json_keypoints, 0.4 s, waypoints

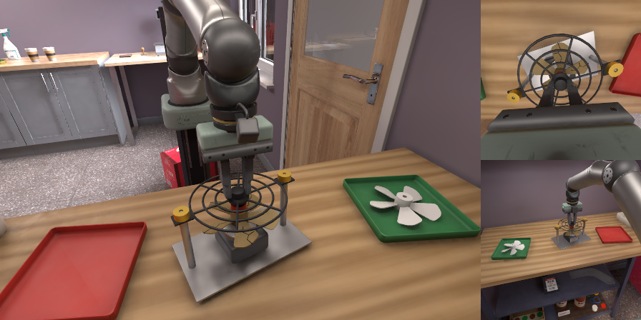R 727 21 989, 1 -1 -100, 3 -100 1, 24. Base. Camera 1082 -63 1258, -84 22 -50, 27 96 -3
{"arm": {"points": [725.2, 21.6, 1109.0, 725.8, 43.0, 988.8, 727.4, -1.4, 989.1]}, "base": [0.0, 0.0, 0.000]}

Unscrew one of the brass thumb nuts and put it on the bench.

{"arm": {"points": [722.1, 21.8, 1121.0, 722.4, 32.3, 1001.0, 721.8, 12.0, 1001.0]}}
